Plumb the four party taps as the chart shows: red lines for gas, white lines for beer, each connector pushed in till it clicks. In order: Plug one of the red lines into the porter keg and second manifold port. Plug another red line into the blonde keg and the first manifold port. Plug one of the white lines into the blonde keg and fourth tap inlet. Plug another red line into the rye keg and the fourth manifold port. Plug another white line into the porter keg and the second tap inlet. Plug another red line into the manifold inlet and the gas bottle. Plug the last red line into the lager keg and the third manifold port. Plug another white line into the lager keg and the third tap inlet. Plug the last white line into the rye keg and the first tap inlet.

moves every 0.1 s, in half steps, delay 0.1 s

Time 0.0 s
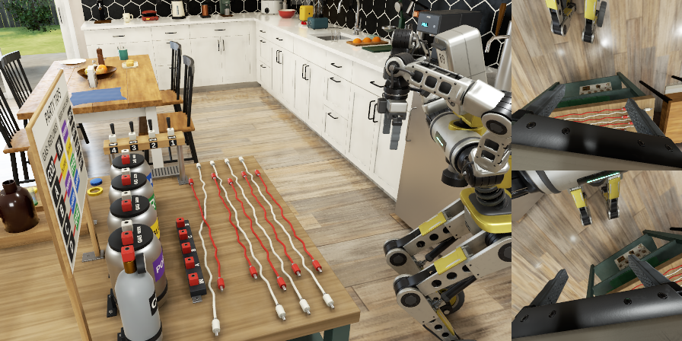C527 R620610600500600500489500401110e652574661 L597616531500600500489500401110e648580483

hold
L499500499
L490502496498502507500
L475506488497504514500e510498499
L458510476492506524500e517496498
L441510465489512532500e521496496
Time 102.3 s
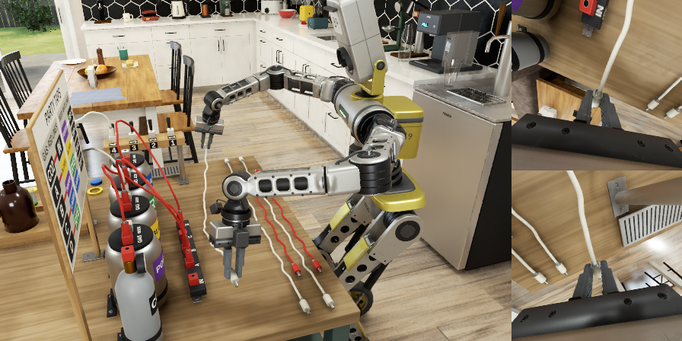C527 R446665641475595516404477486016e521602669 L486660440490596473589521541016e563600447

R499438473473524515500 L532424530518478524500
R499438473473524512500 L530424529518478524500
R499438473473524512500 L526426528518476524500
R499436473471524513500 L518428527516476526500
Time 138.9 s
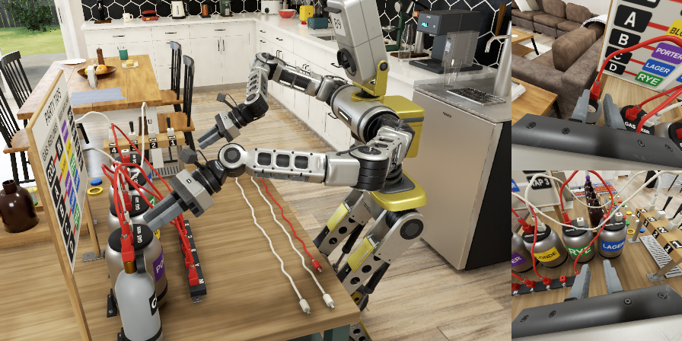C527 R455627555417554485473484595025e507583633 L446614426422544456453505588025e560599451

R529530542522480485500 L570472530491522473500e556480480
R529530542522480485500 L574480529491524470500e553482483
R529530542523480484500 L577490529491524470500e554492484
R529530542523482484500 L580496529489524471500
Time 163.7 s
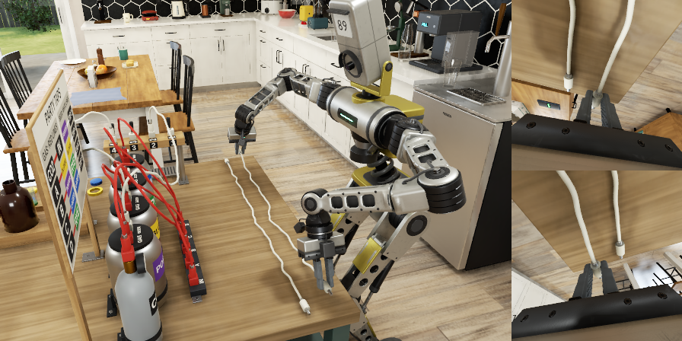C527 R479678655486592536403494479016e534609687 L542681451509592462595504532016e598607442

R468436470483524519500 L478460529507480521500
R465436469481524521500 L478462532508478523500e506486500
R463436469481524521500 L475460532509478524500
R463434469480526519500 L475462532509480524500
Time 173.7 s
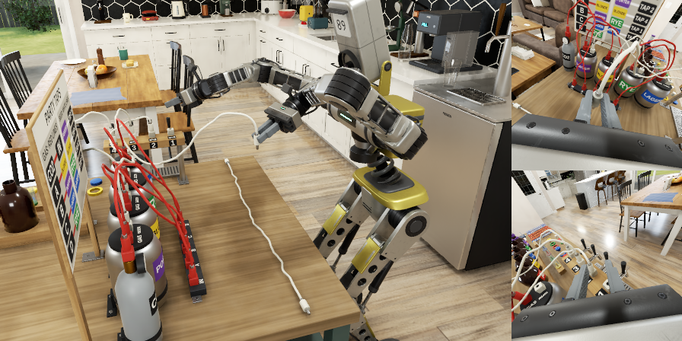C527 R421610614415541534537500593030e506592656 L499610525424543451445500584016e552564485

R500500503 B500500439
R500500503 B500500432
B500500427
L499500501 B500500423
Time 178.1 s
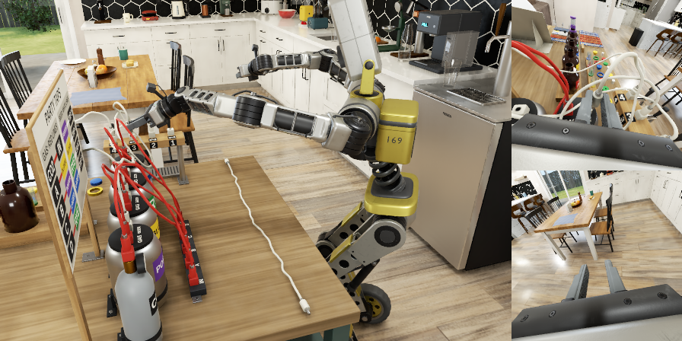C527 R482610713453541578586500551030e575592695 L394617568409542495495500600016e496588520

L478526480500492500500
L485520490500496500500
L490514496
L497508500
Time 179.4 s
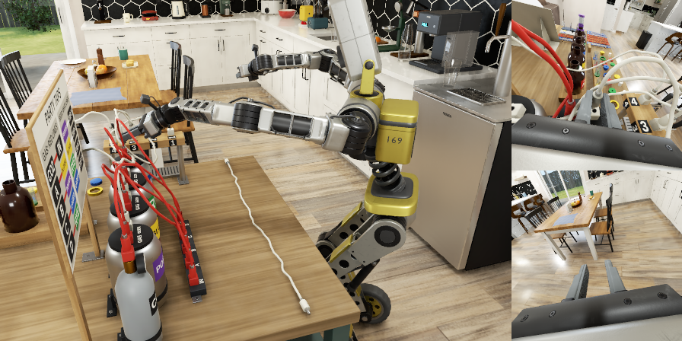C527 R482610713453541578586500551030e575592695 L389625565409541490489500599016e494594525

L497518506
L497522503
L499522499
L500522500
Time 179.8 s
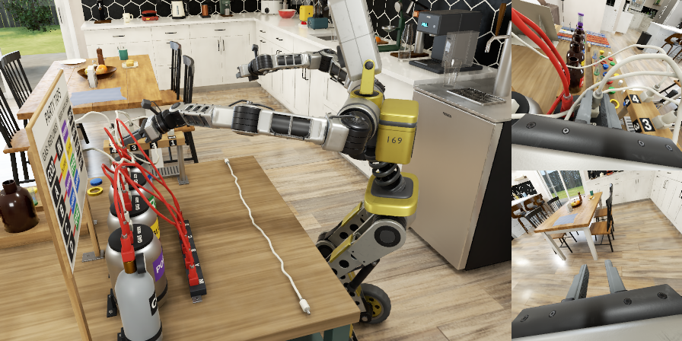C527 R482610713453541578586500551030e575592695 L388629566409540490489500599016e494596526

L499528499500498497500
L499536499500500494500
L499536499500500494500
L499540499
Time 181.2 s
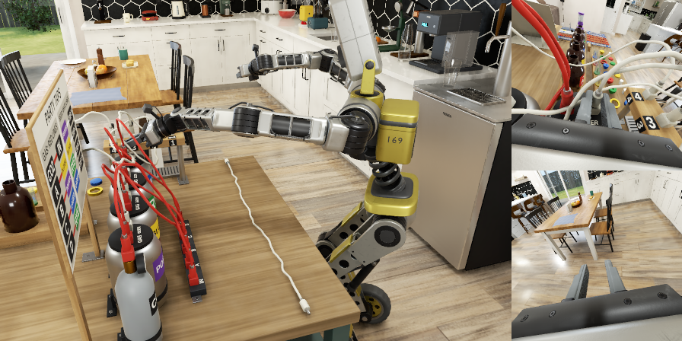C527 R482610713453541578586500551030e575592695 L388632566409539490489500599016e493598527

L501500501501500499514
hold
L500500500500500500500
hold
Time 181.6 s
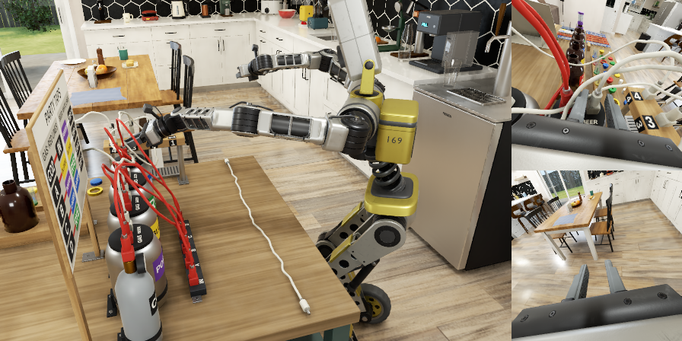C527 R482610713453541578586500551030e575592695 L388632566409539490489499599030e494597526

hold
hold
R502500496502496496495
R503502489503492494500
R505502479504488490500
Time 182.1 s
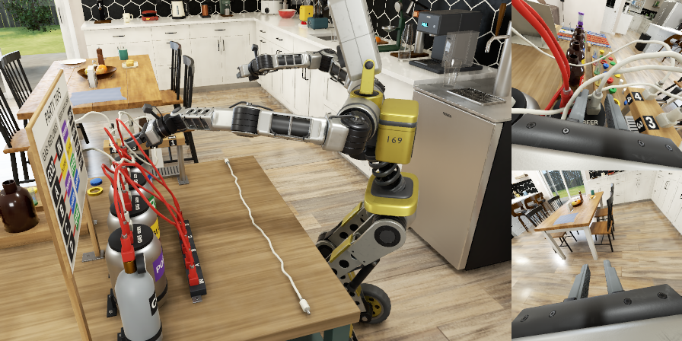C527 R482610712452541578585498553025e576592695 L388632566409539490489499599030e494597527

R506502472507484485500 L503498500
R509500466509480480500 L510496502
R511500462509478478500 L518492502
R509502461509478478500 L531484504
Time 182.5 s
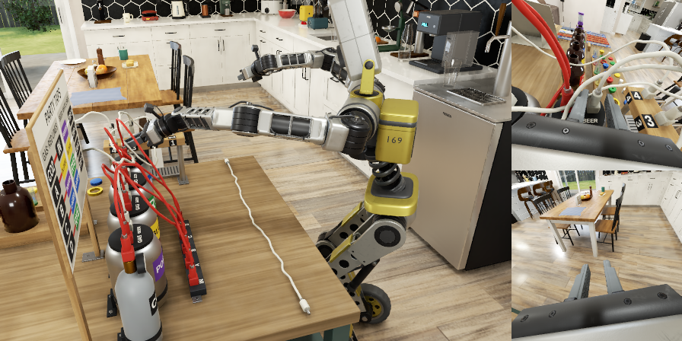C527 R484610706447543573576485563025e578591696 L390631566409539490489499599030e494597526

R508502459509478478500 L544476505
R509504461509476478500 L561468509
R507504463509476478500 L573462513
R502510465509476478500 L583456515e518454466
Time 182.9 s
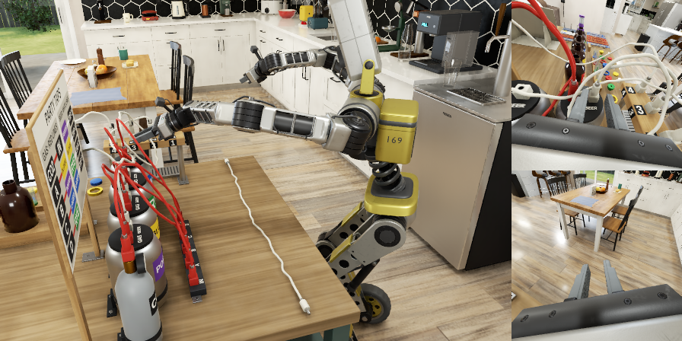C527 R486611697443547567560469573025e579589696 L401625568408539490489499599030e495591519

R497516467509476478500 L589454518e519452474
R492522472510478479500 L594450518e520456478
R489528474510478479500 L596448519e520458484
R486532474509476478500 L594450515500500497500
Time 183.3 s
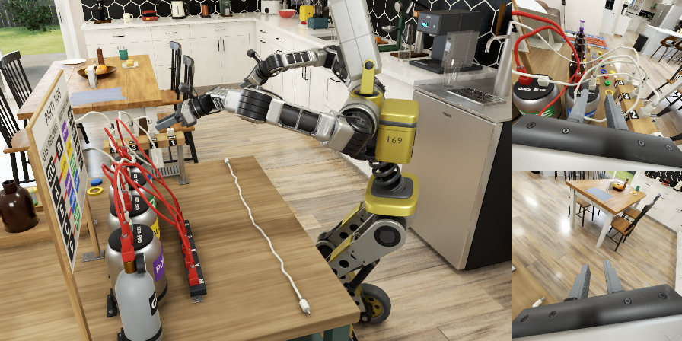C527 R485615690440552561541455579025e579588696 L420615572408539491489499599030e499582513

R485532476509476478500 L590454508497502494497
R485532476509476478500 L581464492493506490500
R486532477509478478500 L570476472489510486500
R485530476510478479500e486494491 L562486452486514480500e533484433
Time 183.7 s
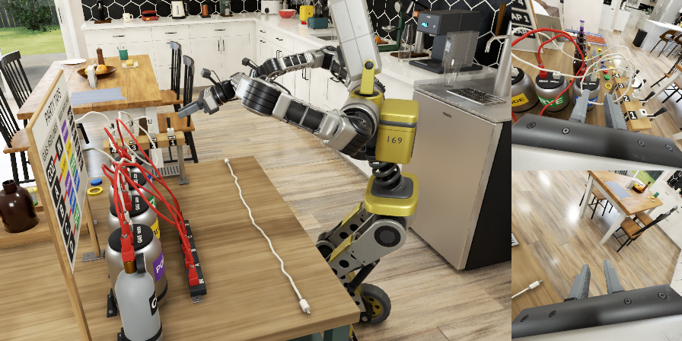C527 R482622685439559554518444581025e576589695 L439606571410543492493503600027e504574507

R486532474510476479500 L555496436484518477500e539494422
R488530476509476478500 L550500428481520474500
R486532477509476478500 L549502426479522473500
R486530477509476478500 L549502426481522471500
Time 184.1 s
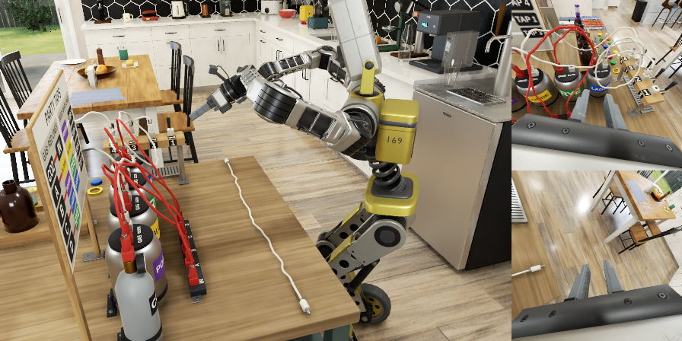C527 R479628680441565548494437578025e573588693 L450605558418557497508515599027e511573491

R488532476509478478500 L550502425481520471500
R486532477509478478500 L549508423479520473500
R486532477510476479500 L550518425481522474500
R489532477510476479500 L550536425482522473500
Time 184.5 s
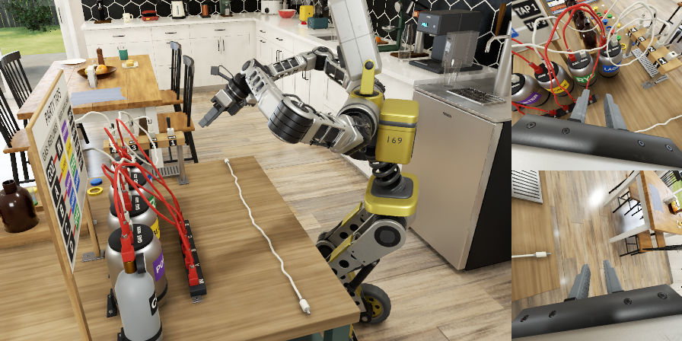C527 R476635675444571543471435570025e568589690 L461606541430571500527526593027e520579476

R489532477509476478500 L550552428482520473500
R486532477509476478500 L548566429481520474500
R486530477508478479500 L548576429481520474500
R488530476508478479500 L550580428481520474500
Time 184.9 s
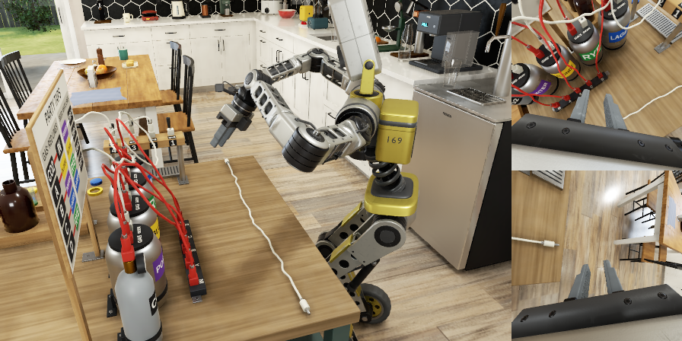C527 R473642670449577538448437558025e563589687 L472618526445583499546531583027e528592464

R489530477510476479500 L551580429481518474500
R489532477510476479500 L551580429481518474500
R488532478509478478500 L550578428481520474500
R488530478509478478500 L548578429481520474500
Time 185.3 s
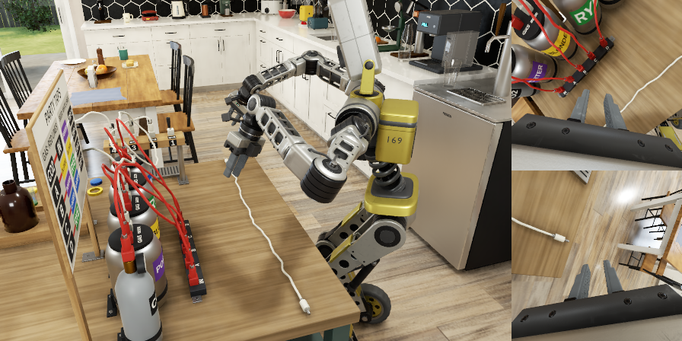C527 R471649665456582536430443543025e557591682 L482635510461592494563532571027e538608457

R489530477510476479500 L550578430481520474500
R491532479510476479500 L551578429481520474500
R489530480509476478500 L550576428482520476500e568524490
R488530478509478478500e470508465 L550576428482520476500e570502489
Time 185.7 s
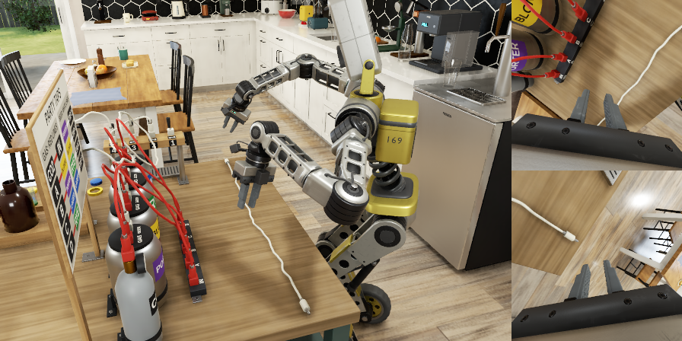C527 R468655661464586535415454526025e551593677 L493652495477596486579527556027e551621453

R488530478510478479500 L551574426481520474500
R491530479510476479500 L549574426481520474500
R491532481509476478500 L549572426482518476500
R492532486509478478500 L551566426484518477500e549498503
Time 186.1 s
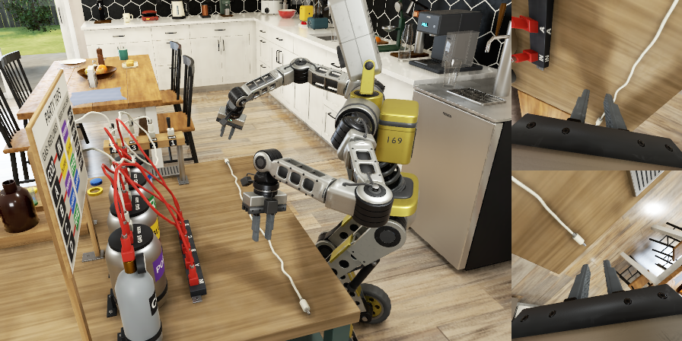C527 R466662656472589536406468507025e544596669 L504668479493596475590517540027e565621451

R495534489510478479500 L554558424484518477500e552498503
R499536493510476479500 L557540421485516481500e558492506
R501538499509476478500 L560522418488514484500e565492510
R503536503509478480500 L563504418489512486500e573490513
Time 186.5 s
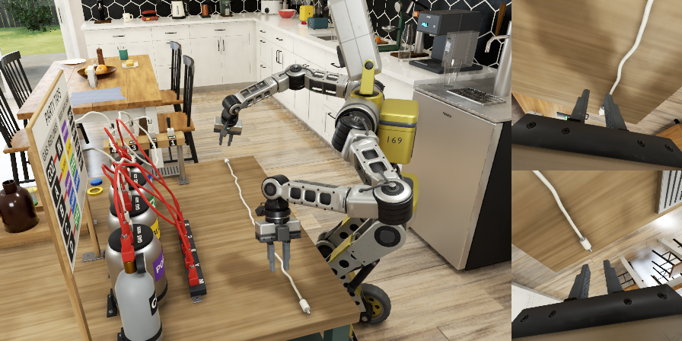C527 R465670654481590538402484489025e540601662 L516679462504593464596507527027e577620452

R503536500509480480500 L559494422492508488500e572484515
R501534501507484485500 L550496436493506493500e553484515
R501530501506488489500 L536502454494504494500e539492512
R501522501503492494500 L520506472496502496500
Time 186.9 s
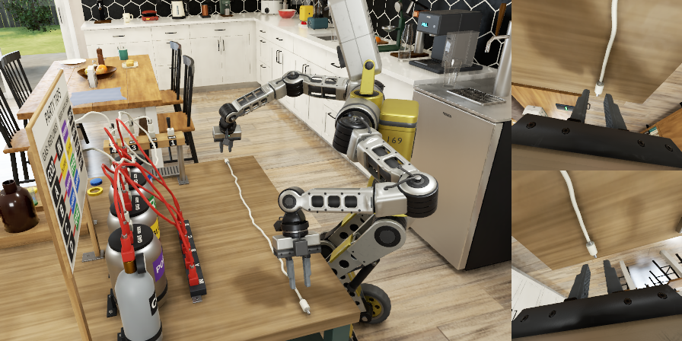C527 R465677654487590541403498475025e537606657 L527679447508591459598501521027e591617455

R500516500 L510508488
R499510501 L503506497
R500506500500500500500 L500504500
hold
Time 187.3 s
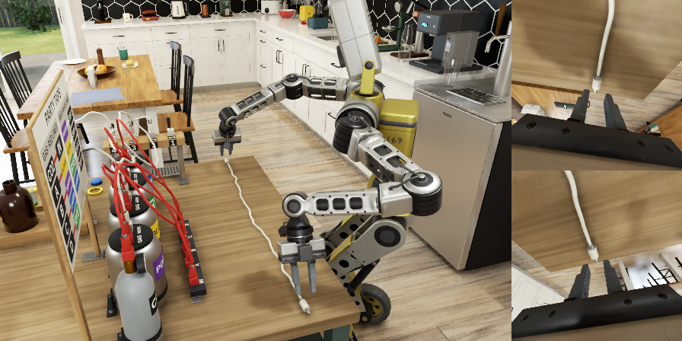C527 R465680655488590542404500472025e536608656 L529680444509590458598500520027e594617456

hold
hold
R501506499 L499508499501502501500
R501514499499498499500 L499516499
R503524497 L499524499503502500500
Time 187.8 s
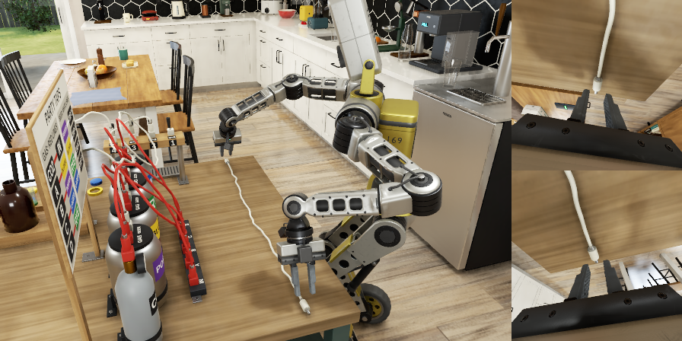C527 R466681654488590541404500472025e536609656 L529682444508590458598500519027e594617456

R503530497497500500500 L497528497503502500500
R504532499497500500500 L497532497
R503528500 L497528500501502501500
R500522500 L500520500e494492497
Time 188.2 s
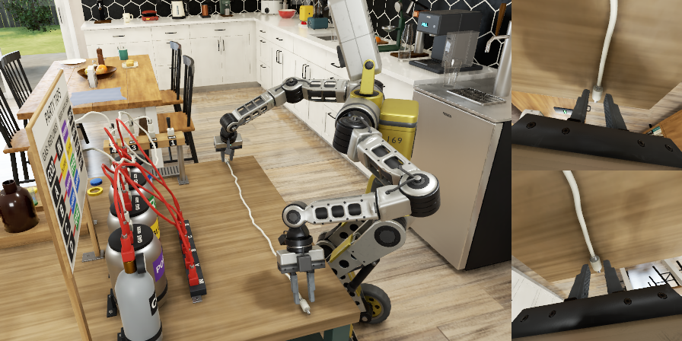C527 R466688654488591540404500472025e536612656 L528688444508591459598500518027e593617455

R500514500 L500514500501500501500e493484496
R500508500 L500508500
R500504500 L500504500
hold
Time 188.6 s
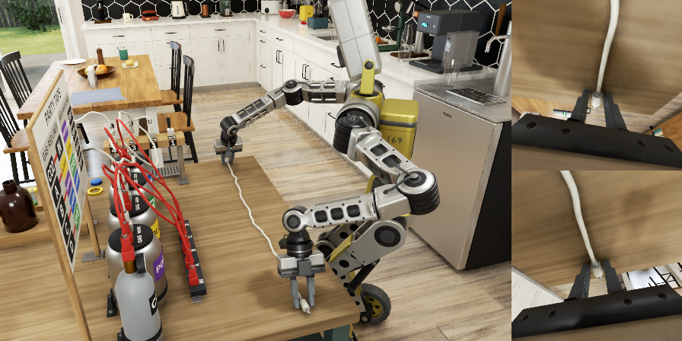C527 R466690654488591540404500472025e536614655 L528690444507591460598500518027e591615455

hold
R500500500500500500475 L499500501500500500473
hold
L500500500
hold
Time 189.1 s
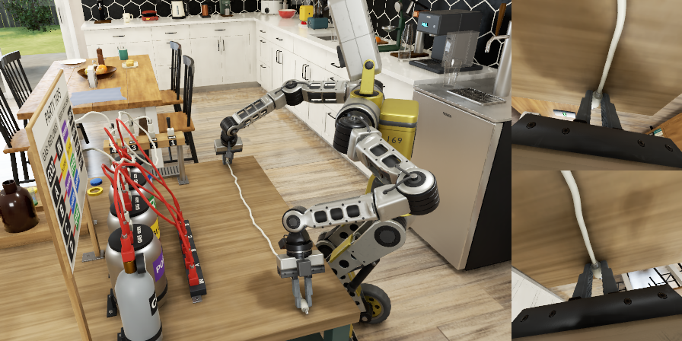C527 R466691654488591540404500471017e536614655 L528690444507591460598500518016e591615455

hold
hold
R500490497 L500490503
R502478496 L498478504
R500464494499502501500 L491462511503498503500
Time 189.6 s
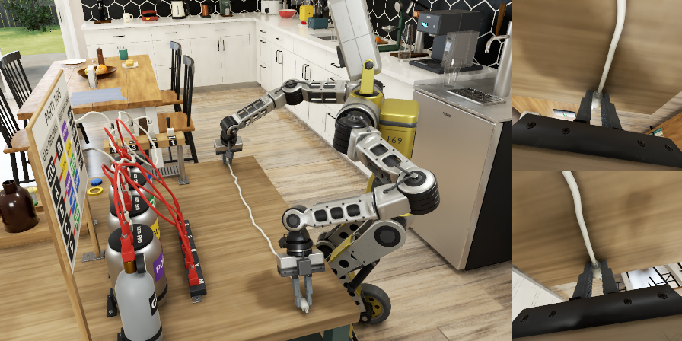C527 R466689653488591540404500471016e536614655 L528689444507591460598500518016e591615455

R499454490494504503500 L481450518506494506500
R498444486489510505500 L467442529508490512500e494512500
R495442483484514510500 L454436538510486516500e487516495
R491442481481518512500 L444434545514482520500e476518492
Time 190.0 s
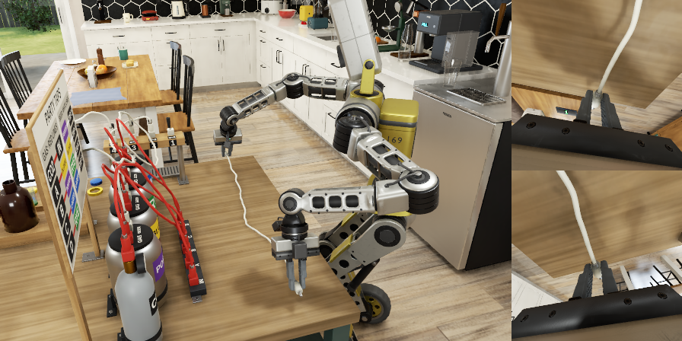C527 R466679651487593535403495477016e537608657 L523678449503593464597506523016e592615455

R489442480477520514500 L435434551516478523500e465518489
R488442478476522515500 L431434552518476524500e454516489
R488444478476522515500 L431434552518478527500e451516492
R486442480477522516500 L431434552518478527500e448510492
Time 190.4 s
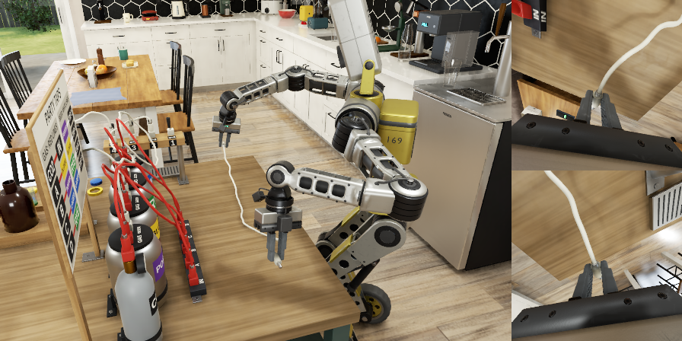C527 R464666647481596522402482493016e539602662 L509663460491597475590518540016e584619453

R486442480476522515500 L432434553518478524500e442506492
R485442478476522515500 L431434552518478524500e438498493
R486442480476522515500 L428436552516478526500e439494494
R486442480477522516500 L426444556516478526500e436490497
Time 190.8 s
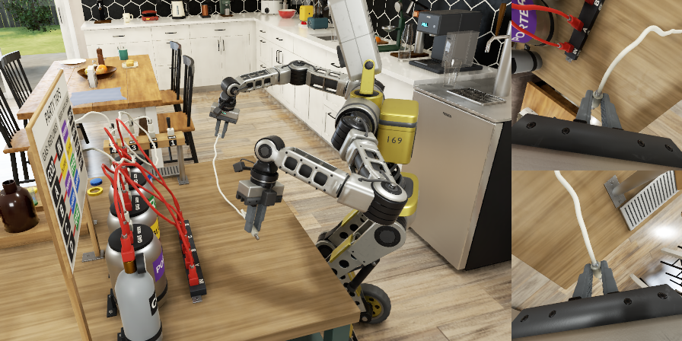C527 R461654642473596509405472514016e542597665 L495649471476596485577528557016e572620451

R486440480477522516500 L425452560516480526500e435484501
R486440480476522515500 L422464566516480523500e433480503
R486440480476522515500 L418474570516480523500
R485442481476522515500 L416486574515482522500
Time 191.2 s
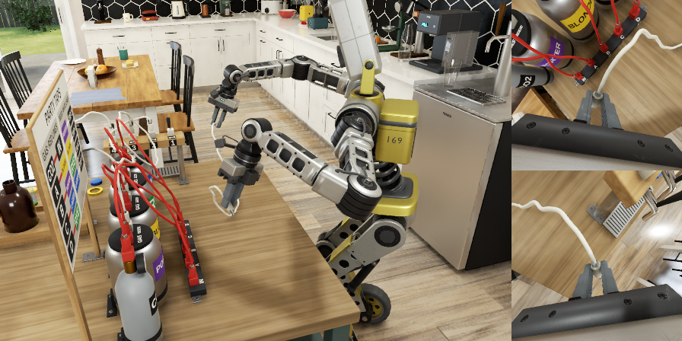C527 R458641638462592498413465535016e544593668 L478640485462592492562532572016e557616452

R485438481476522518500 L416488577514482523500
R486440480477522516500 L416490577514482523500
R485440481476522515500 L415490576516482523500
R481442480476520515500 L415490576516482523500
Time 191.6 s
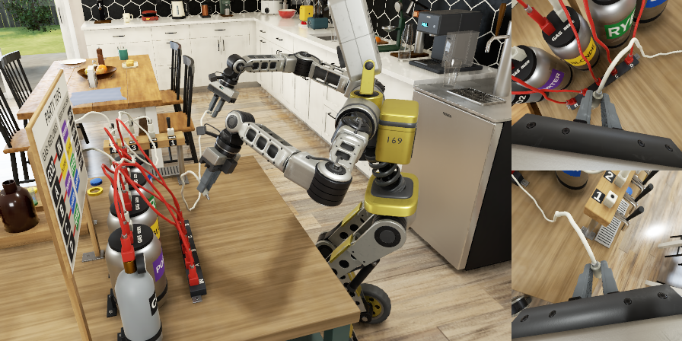C527 R455628634450586490425463555016e547590670 L460637501448585495546533583016e541609455

R479446478476520518500 L415490576514482523500
R474454472476522518500 L415490576514482523500e428470546
R467460468476522515500 L416490574514482523500
R458468462476522515500 L415488573514482523500
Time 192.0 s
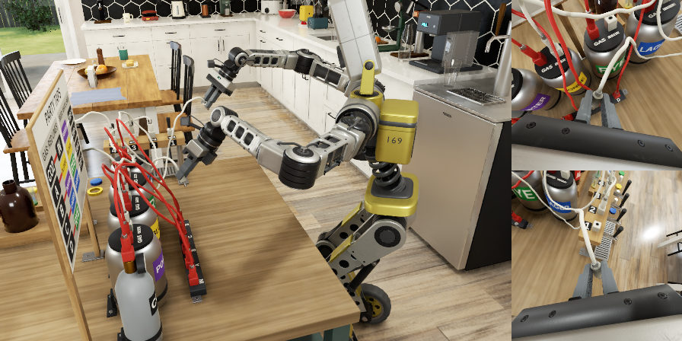C527 R449617629438577483439467572016e547587670 L442635518436577496529529591016e525604464

R454472464477522516500 L415490573515482522500
R453480465477522516500 L413488574515480522500
R454486469476522518500 L415488573514480523500
R451500478476522518500 L419488566514482523500
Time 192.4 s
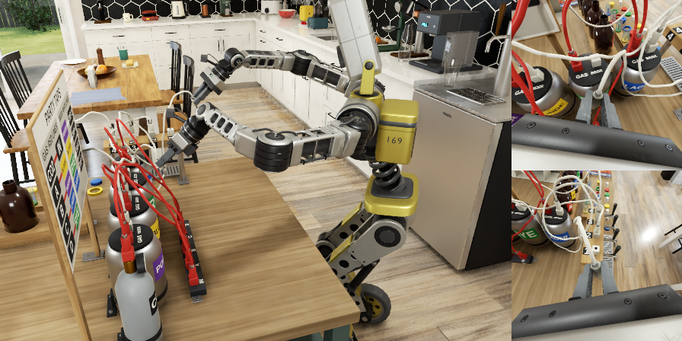C527 R440611621427566482456475586016e544587664 L424632534426567493511522597016e510600478

R448512486477522516500 L424484553515482524500e457496571
R446522490477522516500 L432476524515482524500
R446526493477522516500e482520470 L441468490514482523500
R449528496477520516500 L456464454514482523500
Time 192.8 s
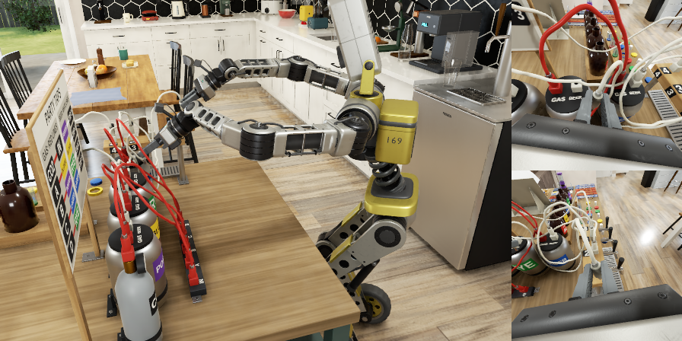C527 R428615618417554484474487596016e540592658 L408628543417554489495512599016e501599493

R453526497480520514500 L469464436512482522500
R462526498483516511500 L476472437511486517500
R469522496488510508500 L481484451508490512500
R480518500494506506500 L488496473504494507500
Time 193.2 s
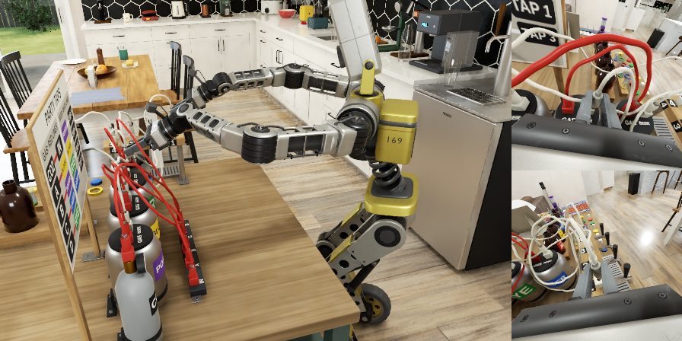C527 R419620617411544488487499599016e536597651 L401622531412544484483501599016e502600490

R489512497 L493504490
R496506498
R499504499 L497504497500498500500
hold
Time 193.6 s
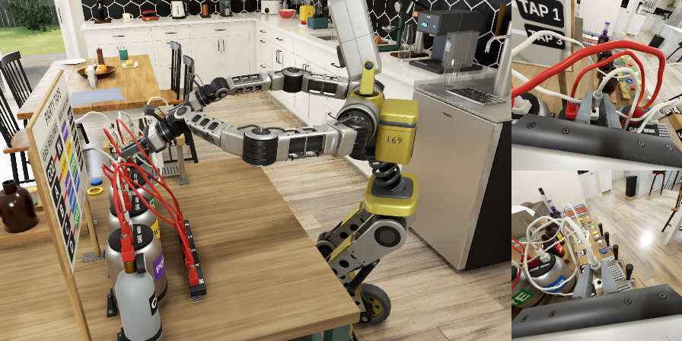C527 R417623617410542490488500599016e534600647 L400622529411542483481500598016e502601489

hold
hold
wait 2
L506498503
L514496506
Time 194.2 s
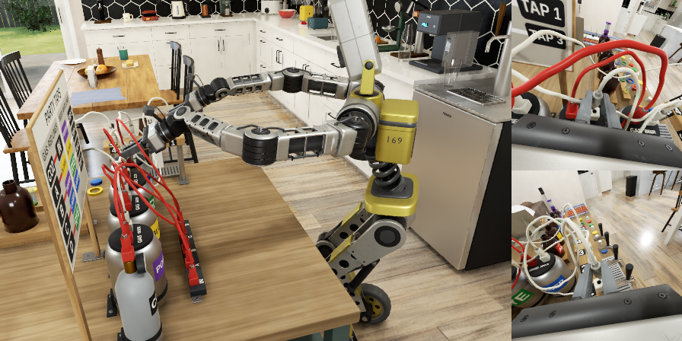C527 R417623617410542489488500599016e534600647 L400622529411542482480500598016e502601490

L520494506
L522494506
L518490505
L513484505
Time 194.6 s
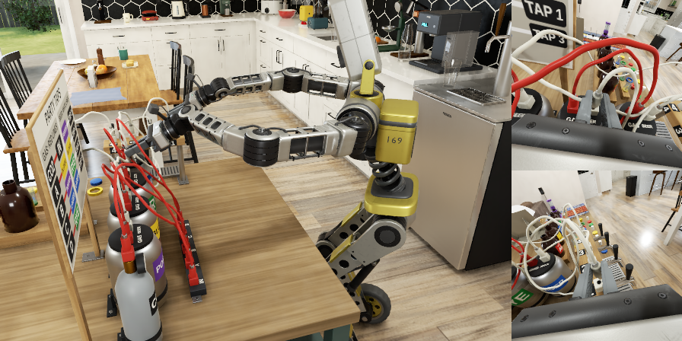C527 R417623617410542489488500599016e534600647 L404622530411542482480500598016e503601488

L507478502
L503478500
L496482498
L487490498
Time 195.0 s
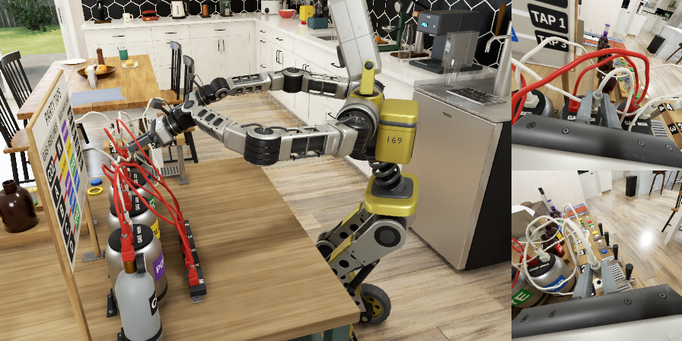C527 R417623617410542490488500599016e534600647 L406618530411542482480500598016e504600487

L479496495
L476500492
L479504492
L485508495
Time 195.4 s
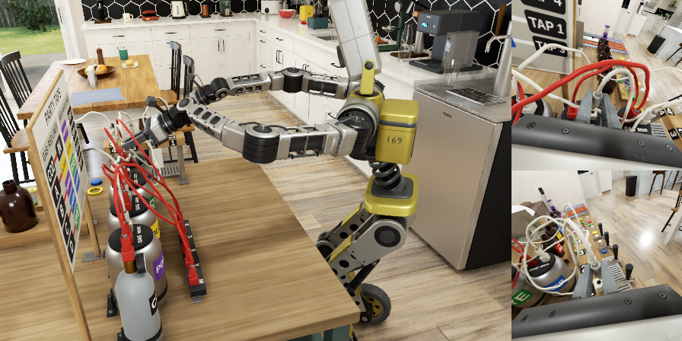C527 R417623617410542490488500599016e534600647 L402616529411542482480500598016e502600489

L492508500
L497506500
hold
L501502499
